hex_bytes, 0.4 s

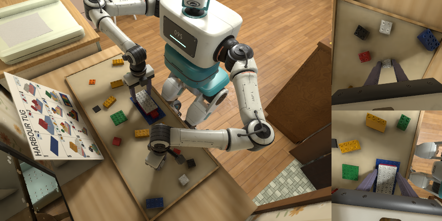R -101 765 574, 0 100 0, 82 0 57, 72. L -3 792 248, 0 100 0, -50 0 -87, 42. Base. Camera 816, 2 84 54, 100 -2 0

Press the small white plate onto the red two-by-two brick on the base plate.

8008007F9800800800705800800800800800800D69800800800
